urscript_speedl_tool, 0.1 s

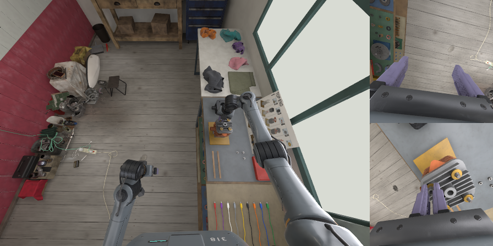R 254 779 374, 0 100 0, 93 0 -37, 12. L -203 719 26, 0 100 0, -100 0 -3, 94. Base. Head -2 66. Camera 1007, 0 92 40, 100 0 0

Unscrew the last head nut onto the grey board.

speedl(in_tool([-0.005, 0.002, -0.001, -0.01, 0.00, -0.21]), a=5) # right
rq_move(255) # right
speedl(in_tool([0.000, 0.000, 0.000, 0.00, 0.00, 0.00]), a=5) # left
rq_move(0) # left
set_base([0.000, 0.000, 0.00])
set_head([0.00, 0.00])
